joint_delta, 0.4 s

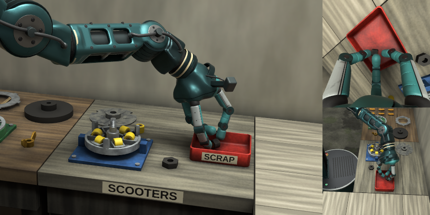R joints 58 53 32 -38 -38 -142, 368 -606 27, -8 -30 -95, -21 94 -28, 24, tips 0 -23 153, 20 12 152, 12 -7 130. Torso joints 643. Base. Camera -639 -407 489, 93 -9 -37, -8 -100 5

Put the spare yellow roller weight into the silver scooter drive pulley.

R479465634534406424499t500500500i500500500m500500500 B500500500
